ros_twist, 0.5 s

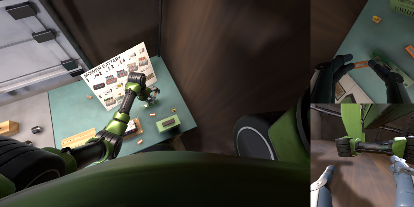R -1 -227 1275, -13 -2 99, -99 3 -13, 126, tips 0 -75 146, 12 74 147, -12 74 147. L 477 -52 949, 20 -57 -79, -68 50 -54, 33, tips 0 22 148, 12 -30 147, -12 -25 147. Base. Head -7 68. Camera 87 -7 1794, 37 -4 -93, -12 -99 0

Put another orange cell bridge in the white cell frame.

right_twist: {linear: {x: 0.000, y: 0.000, z: 0.000}, angular: {x: 0.00, y: 0.00, z: 0.00}}
right_gripper: {position: 0.126}
right_thumb: {thumb_x: 0.000, thumb_y: 0.000, thumb_z: 0.000}
right_index: {index_x: 0.000, index_y: 0.000, index_z: 0.000}
right_middle: {middle_x: 0.000, middle_y: 0.000, middle_z: 0.000}
left_twist: {linear: {x: -0.107, y: 0.097, z: 0.038}, angular: {x: 0.30, y: -0.21, z: -1.24}}
left_gripper: {position: 0.018}
left_thumb: {thumb_x: 0.000, thumb_y: 0.000, thumb_z: 0.000}
left_index: {index_x: 0.000, index_y: 0.000, index_z: 0.000}
left_middle: {middle_x: 0.000, middle_y: 0.000, middle_z: 0.000}
cmd_vel: {linear: {x: 0.000, y: 0.000}, angular: {z: 0.000}}
head: {pan: 0.00, tilt: 0.00}
